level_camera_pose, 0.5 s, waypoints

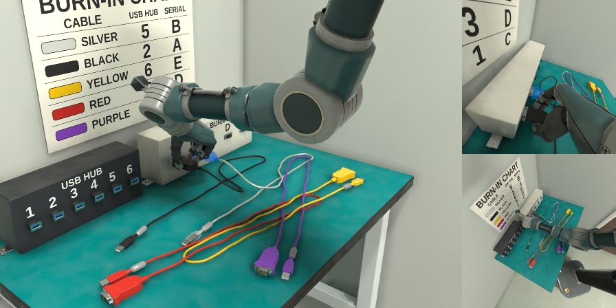R -102 427 953, -22 94 26, 72 -2 69, 26, tips 8 25 123, 23 65 126, 6 67 125, -10 43 56, -22 42 51. Base. Camera 486, 0 40 92, 100 0 0
R474607488478594526572498569026t500500500i500500500m500500500r500500500l500500500 B500500500

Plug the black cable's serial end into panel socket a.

R475606487477594526572498570040t503493501i500510500m500508500r500499501l501498502 B500500501
